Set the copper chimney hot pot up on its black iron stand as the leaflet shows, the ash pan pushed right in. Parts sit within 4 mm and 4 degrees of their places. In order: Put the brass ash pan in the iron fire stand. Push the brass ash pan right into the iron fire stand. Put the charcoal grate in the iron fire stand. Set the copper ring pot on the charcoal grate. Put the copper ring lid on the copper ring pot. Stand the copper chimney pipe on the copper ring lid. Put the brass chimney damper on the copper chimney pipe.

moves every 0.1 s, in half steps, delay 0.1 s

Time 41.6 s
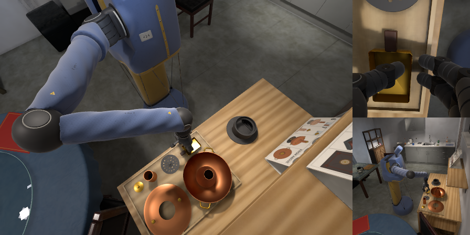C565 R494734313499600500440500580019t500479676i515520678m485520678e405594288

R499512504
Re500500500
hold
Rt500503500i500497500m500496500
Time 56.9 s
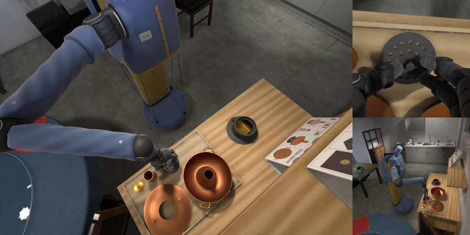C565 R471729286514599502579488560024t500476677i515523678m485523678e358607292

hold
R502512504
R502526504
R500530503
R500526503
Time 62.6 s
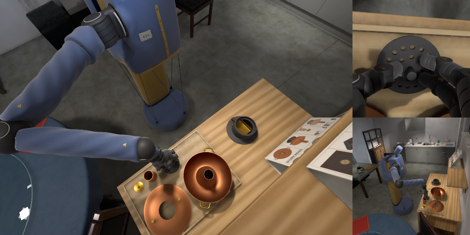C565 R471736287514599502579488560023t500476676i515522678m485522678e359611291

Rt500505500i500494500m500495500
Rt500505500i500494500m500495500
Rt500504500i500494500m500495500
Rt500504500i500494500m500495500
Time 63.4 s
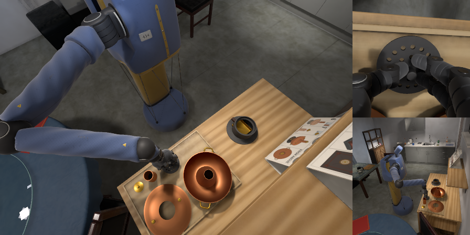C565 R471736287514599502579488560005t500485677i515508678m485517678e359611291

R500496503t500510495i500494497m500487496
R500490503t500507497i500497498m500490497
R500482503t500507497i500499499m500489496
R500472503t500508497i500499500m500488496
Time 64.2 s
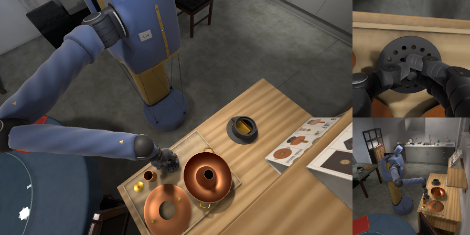C565 R471729287514599502579488560000t500487675i515501674m485516679e358607292

Rt500517492i500494497m500480491
hold
Ri500495498m500479491
R502494504
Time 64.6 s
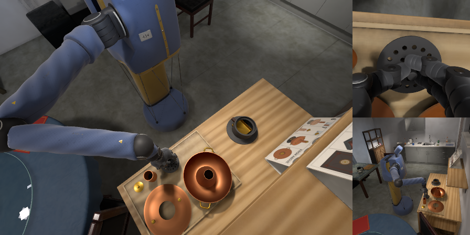C565 R471728287514599502579488560000t500488675i515500673m485516679e358607292

R507486511
R513478519
R523464529
R531452538
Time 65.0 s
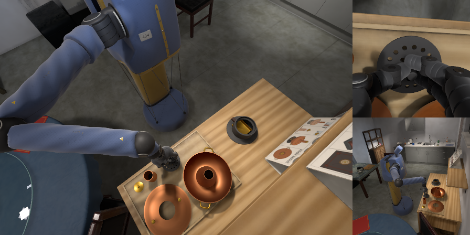C565 R474724290514599502579488560000t500488675i515499673m485516679e360605291

R542442550e535470495
R553438559e549466494
R563438559e560466492
R569444558e566468492
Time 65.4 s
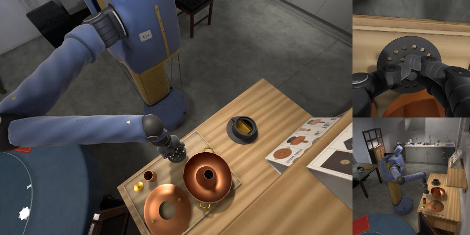C565 R483713300514599501579488560000t500488675i515499673m485516679e367600290

R574452558e576472492
R580460554e580476493
R588472551e592482495
R590480548e595486497
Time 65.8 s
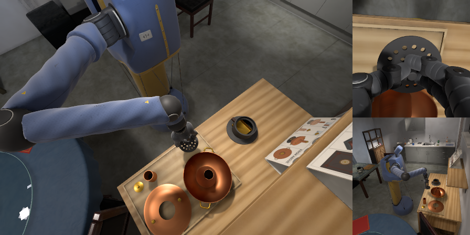C565 R503704313514599501579488560000t500488675i515499673m485516679e391591288

R593490544e597494499
R595496539e598498503
R596504534e599506505
R598510531e599512508
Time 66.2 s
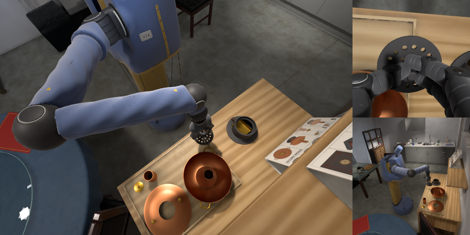C565 R521704320513599501579489560000t500488675i515499673m485516679e408589289

R597514530e595516510
R597514530e598516515
R597514530e596518519
R595516529e589518521
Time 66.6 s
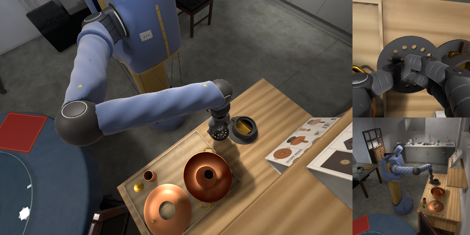C565 R546708327513599502579489560000t500488675i515499673m485516679e438592293

R595514529e588518525
R595514529e590522529
R594514527e586522531
R591514528e583520534
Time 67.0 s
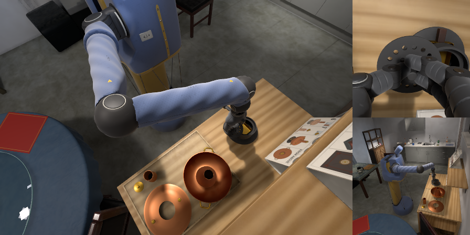C565 R565712332513599502579489560000t500488675i515499673m485516679e453595298

R579510523e572518532
R562508519e555516527
R541504513t500516493m500478491e539516519
R525500507501500498500e522512510
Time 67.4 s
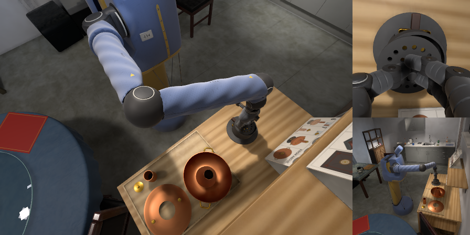C565 R581715337513599502579489560000t500488675i515499673m485516679e470598305

R512498504e509504505
Re504506501
hold
R500494503498500499500
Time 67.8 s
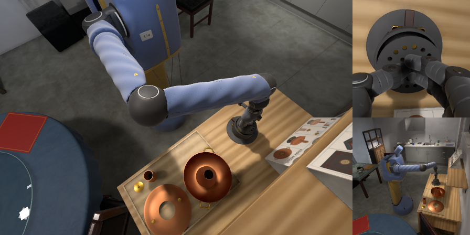C565 R584716337514599502579488560000t500487676i515499673m485515679e473599307

R500496503
R500498503i500494498m500477490
R497506503
R496514502
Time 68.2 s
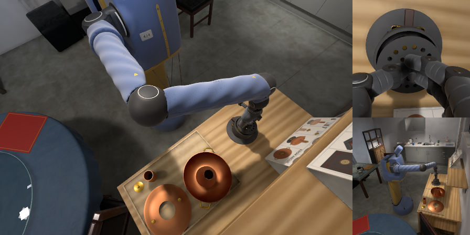C565 R584716337514599502579488560000t500487676i515499674m485515679e473599307

R497518503
R499518504
R500516503t500518492i500495497
R502516501
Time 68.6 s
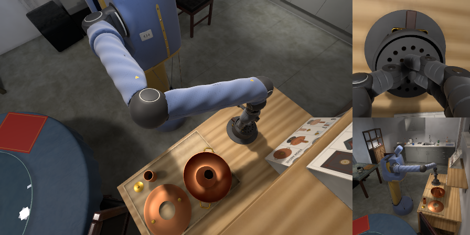C565 R583721337514599502579488561000t500487676i515498674m485515679e473602306

hold
R503510500
hold
hold
R503498500
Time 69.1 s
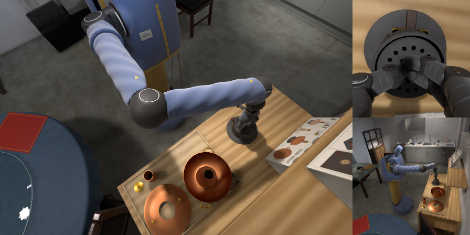C565 R583721337514599502579488561000t500487676i515498674m485515678e473603306

R503484500
R503474500
R502468501e503482505
R500478503e503486505
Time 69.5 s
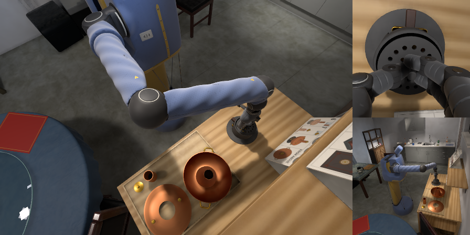C565 R583718337514599502579488560000t500487676i515498674m485515679e472601306

hold
hold
hold
R499496504502500501500
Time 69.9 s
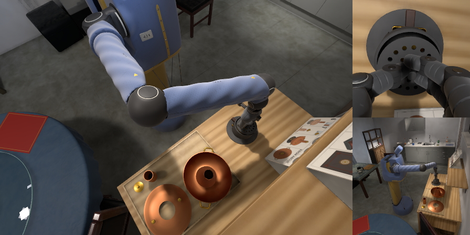C565 R583717337514599502579488560000t500487676i515498674m485515679e472599307

R499496504503500505500
R500498503505500507500
R502500504505500507500
R499506504503500505500
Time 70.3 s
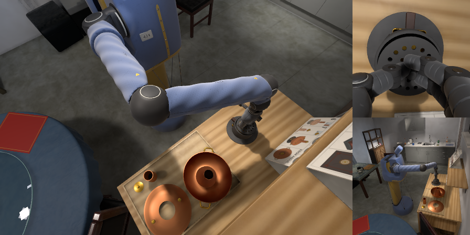C565 R583717337510599505579489560000t500487676i515498674m485515679e474600307

R500510503
R499514504
R499514504
R500514503
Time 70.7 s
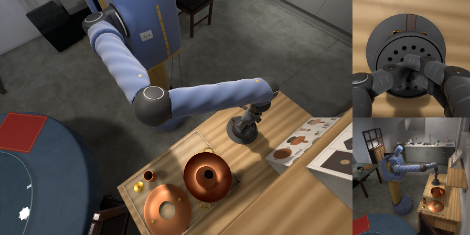C565 R583721337508599506579490560000t500487676i515498674m485515679e475602308

R500510503
R500504503
hold
hold
Rt500509496i500497498m500488495
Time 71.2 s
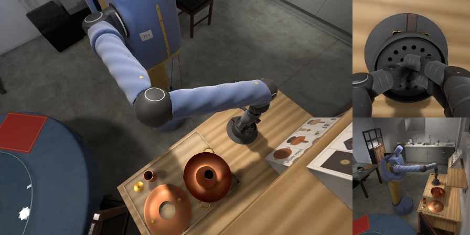C565 R583723337508599506579490560000t500487676i515498674m485515679e476604308

R500496503t500499500i500499500m500499500
R500494503t500498500i500502500m500501500
R500490503t500497500i500503500m500503500
R499480502t500497500i500504500m500504500
R495468496t500501500i500501500m500500499
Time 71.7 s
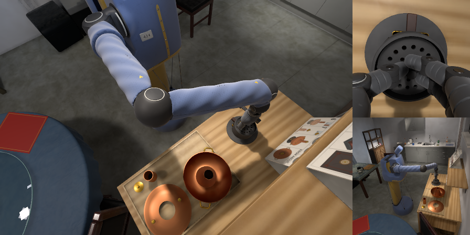C565 R583721337508599506579490560002t500484676i515500674m485518679e475603308

R483454483498498499500t500493500i500515502m500506499e478468492
R468444469497496497500t500484500i500522503m500513499
R454440452495494496500t500476500i500530503m500522499
R446444443495494496500t500478500i500525503m500520500
